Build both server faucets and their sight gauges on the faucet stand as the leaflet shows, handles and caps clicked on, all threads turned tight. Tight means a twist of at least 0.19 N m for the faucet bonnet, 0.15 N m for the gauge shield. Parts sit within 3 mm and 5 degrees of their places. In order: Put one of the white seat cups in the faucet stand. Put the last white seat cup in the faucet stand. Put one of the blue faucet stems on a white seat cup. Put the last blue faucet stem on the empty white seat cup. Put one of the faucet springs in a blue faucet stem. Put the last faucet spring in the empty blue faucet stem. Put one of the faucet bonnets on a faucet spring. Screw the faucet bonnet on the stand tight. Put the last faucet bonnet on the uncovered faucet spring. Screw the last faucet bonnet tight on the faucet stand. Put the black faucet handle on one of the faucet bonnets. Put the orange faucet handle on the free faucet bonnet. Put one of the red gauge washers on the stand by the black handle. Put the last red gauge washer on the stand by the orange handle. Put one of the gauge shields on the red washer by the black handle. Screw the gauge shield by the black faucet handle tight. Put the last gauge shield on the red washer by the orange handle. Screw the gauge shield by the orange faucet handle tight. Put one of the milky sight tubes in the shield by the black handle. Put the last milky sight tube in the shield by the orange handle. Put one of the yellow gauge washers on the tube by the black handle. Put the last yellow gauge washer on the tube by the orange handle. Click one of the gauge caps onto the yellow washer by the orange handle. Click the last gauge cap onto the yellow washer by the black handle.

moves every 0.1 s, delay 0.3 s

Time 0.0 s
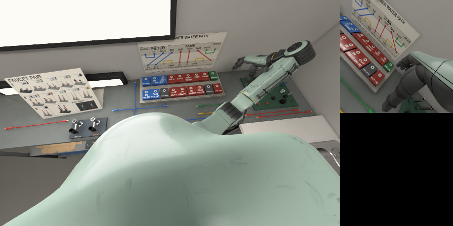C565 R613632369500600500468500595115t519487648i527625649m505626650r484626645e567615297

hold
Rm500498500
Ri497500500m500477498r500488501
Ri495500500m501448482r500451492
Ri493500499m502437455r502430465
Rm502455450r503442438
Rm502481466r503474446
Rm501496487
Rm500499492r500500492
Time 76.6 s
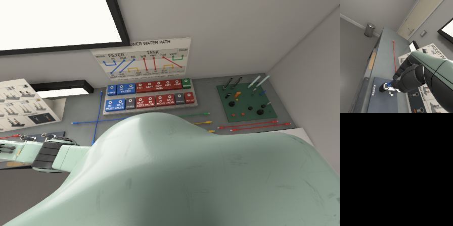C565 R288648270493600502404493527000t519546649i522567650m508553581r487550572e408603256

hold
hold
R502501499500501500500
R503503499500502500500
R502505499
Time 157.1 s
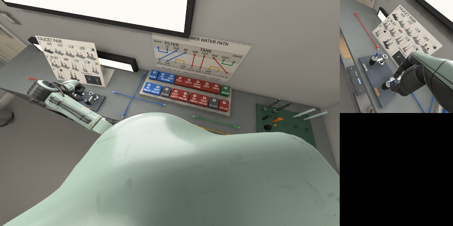C565 R363652347499600502476498597006t519538649i521575650m508552589r487548580e441636279

R526494506500501500500t500493500i499507500
R541495509500502500500t500490500i499510500
R553496511500503500500t500489500i499511500
R565497513499504500500t500491500i499508500
R574497515499504500500t500495500
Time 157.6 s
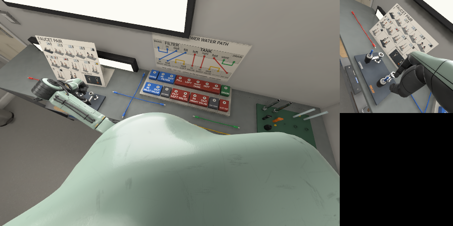C565 R371650348499600502477498597014t519533649i520580650m508552589r487548580e444638280

R579497517500504499500
R581497517500504499500
R583497516499504499500
R582497515499504499500
R580497513500504498500
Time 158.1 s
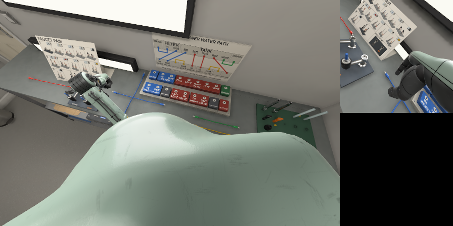C565 R409648356498600502484498599028t519523649i519589650m508552589r487548580e463648280

R578497510500504498500
R574498506499504499500
R572498504500504499500
R572499502500505499500
R574499500499508499500
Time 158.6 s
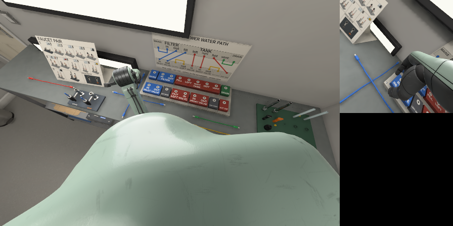C565 R453646362498600501491498600029t519523649i519589650m508552589r487548580e482654279

R576498498499511499500
R575498495500514499500
R575499492500515499500
R575500490499516499500
R576500488499516498500
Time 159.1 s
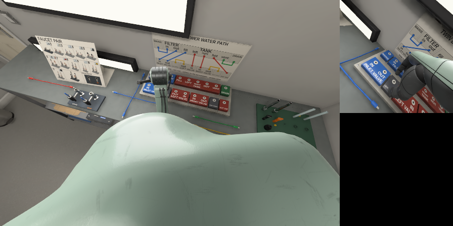C565 R493645361498600501505499600029t519523649i519589650m508552589r487548580e497656277

R575499486500515498500
R575499484500515499500
R575500482500516499500
R576501480499516499500
R577502478499516499500
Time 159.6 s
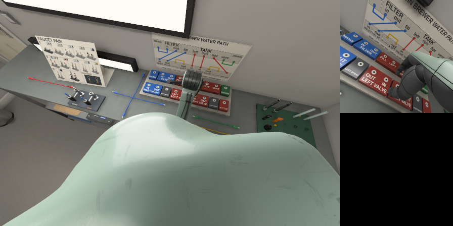C565 R535645354499600501533499594029t519523649i519589650m508552589r487548580e509656274

R578502475500516498500
R579503472500517498500
R579504470499517499500
R578505468499517499500
R577505466500516498500
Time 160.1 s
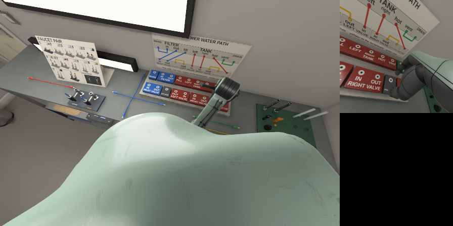C565 R577646341499600501560500580029t519523649i519589650m508552589r487548580e523655272

R576506463500516498500
R574507461499516499500
R573508460499515499500
R573509458500515498500
R571509456500515498500
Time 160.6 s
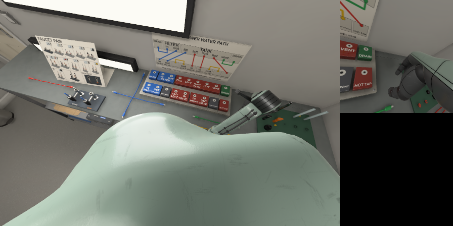C565 R618649321499600501581500559029t519523649i519589650m508552589r487548580e539650269

R570509454500515498500
R568510454500515499500
R565510456499515499500
R561509459499514498500
R556508463500512498500
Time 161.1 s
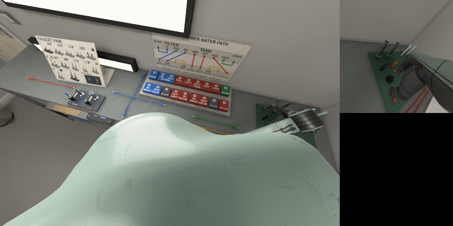C565 R657655296499600501594501534029t519523649i519589650m508552589r487548580e557641262

R550507466500511498500
R545506469499510498500
R540506473499509498500
R535506478500508498500
R526509484500506498500
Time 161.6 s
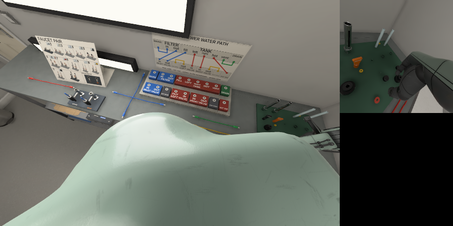C565 R687659275498600501599502512029t519523649i519589650m508552589r487548580e575627256

R514513492
R505514498
R501508501
R500502502
hold
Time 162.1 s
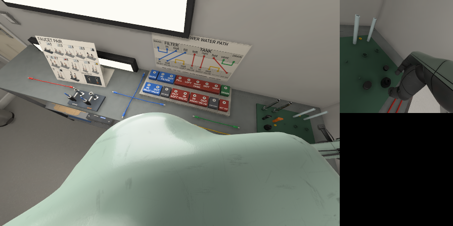C565 R701665265499600501600501502029t519523649i519589650m508552589r487548580e585613253

hold
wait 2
R499500500
hold
hold
R501504502
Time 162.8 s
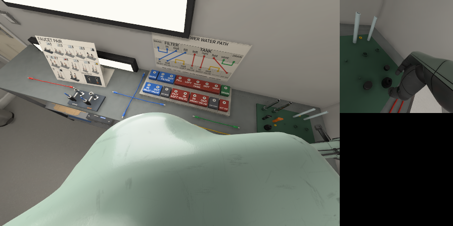C565 R701666265500600500600500502029t519523649i519589650m508552589r487548580e585614253

R503509504
R504512504499500500500
R503513503
R501512502500500500500
R500512501
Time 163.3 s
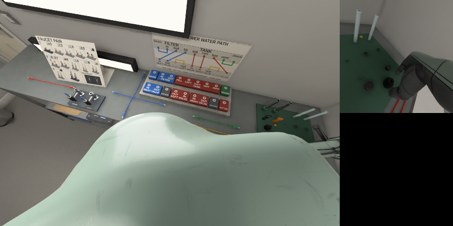C565 R702669266500600500600500502029t519523649i519589650m508552589r487548580e586613253

R500510500
R500508500
hold
hold
hold
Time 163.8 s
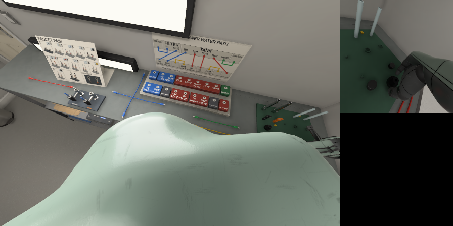C565 R702676267500600500600500502029t519523649i519589650m508552589r487548580e587610254

Rt500503500i500497500
Rt500506500i500494500
Rt500506500i500494500
Rt500505500i501493500
Rt500504500i501493500
Rt500504500i501493500
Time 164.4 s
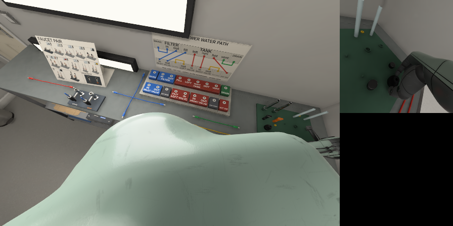C565 R702676267500600500600500502023t519527649i520585650m508552589r487548580e587610254

Rt500503499i500495498
Rt501510498i501490497m500500497r500500497
Rt501516496i502485495m500500496r500500496
Rt501517496i502485496
Rt502517496i503484496m500500496r500500496
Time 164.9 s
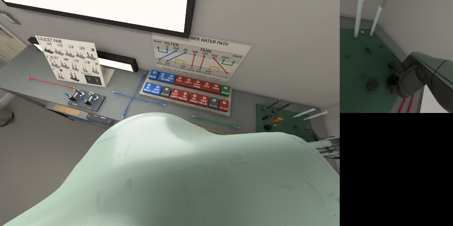C565 R702676267500600500600500502018t519529649i520580650m508552589r487548580e587610254

Rm500500496
Rt502512498i501489498m500500496r500500497
Rt502508499i500494499m500500496r500501497
Rm500500496r500501497
R499499501i501493498m500500496r500501497
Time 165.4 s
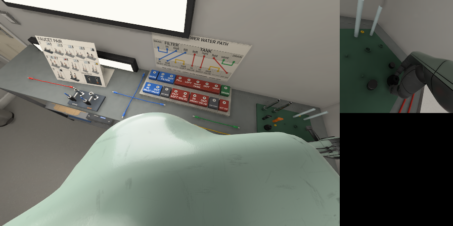C565 R702676267500600500600500502016t519530648i521579650m508552583r487548574e587610254

R493493505500499500500t501508498m500501497r500501497
R486486509500498500500
R478487514500496499500t501508498i501491498m500501499r500502498
R472491518501495499500t502509498i502489497
R469493520501495499500t502511498i502487497
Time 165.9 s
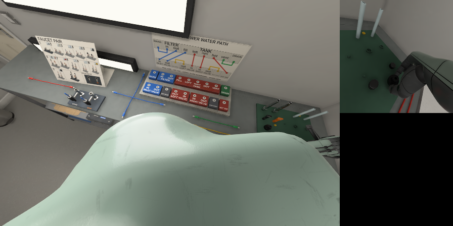C565 R700674268500600500600500503017t519531649i520581650m508553577r487550569e585613254

R466493522501494499500t501514497i502486497
R461493526501493500500t501516496i502485496
R458492528501492500500t501517496i502484496
R455491530501491499500
R449490533501491499500
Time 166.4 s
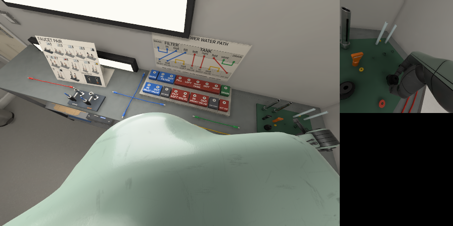C565 R684669279503600501599497512017t520531648i520579650m508554576r487552567e572630257

R444489537501490499500
R438487542502489499500
R432486546502487499500
R429486547502487499500
R428486548502487499500
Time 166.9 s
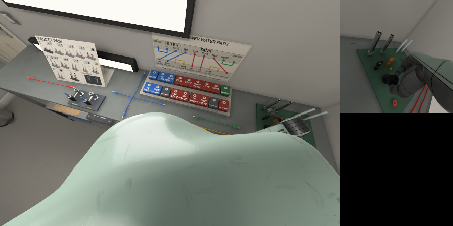C565 R657663298507600504595492529016t519531648i520579650m508554576r487552567e553644260

R427486547502487499500
R427486546501486499500
R427486545502486498500
R426486544502487498500
R425488540502487499500
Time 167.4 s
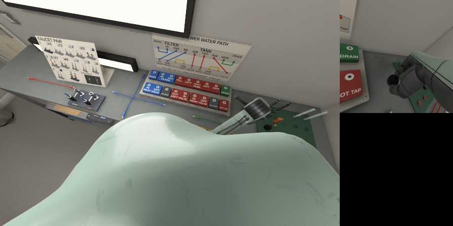C565 R618655324510599509585487551016t519531648i520579650m508554576r487552567e532654264

R425489537502486499500
R427490533502487499500
R429491529502488499500
R429492527502488499500
R430493524502488499500
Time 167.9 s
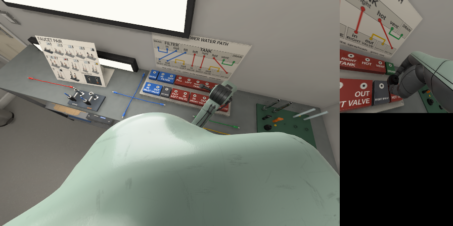C565 R578648346513598514569481569016t519531648i520579650m508554576r487552567e517658266

R431493521501488499500
R430494519500488499500
R430494518500488500500
R428495516499488501500
R426496514497488501500
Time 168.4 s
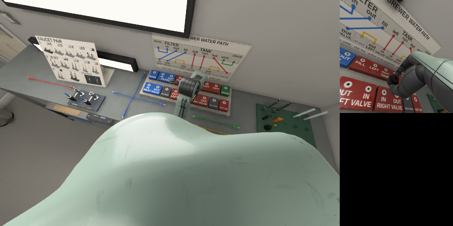C565 R540643360513597519552477582016t519531648i520579650m508554576r487552567e506659266

R425496512497488501500
R423497509497488501500
R421497506497487501500
R419498504497487501500
R417499502497487501500
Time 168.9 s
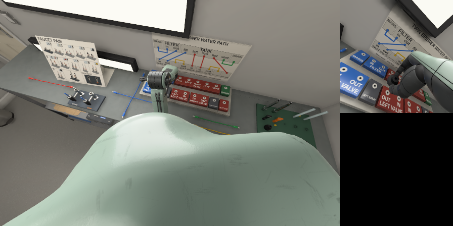C565 R500641367510598518533480592016t519531648i520579650m508554576r487552567e497657273

R415500499497487501500
R413500496497487501500
R413501493497487501500
R412501492497487501500
R412502491496487501500
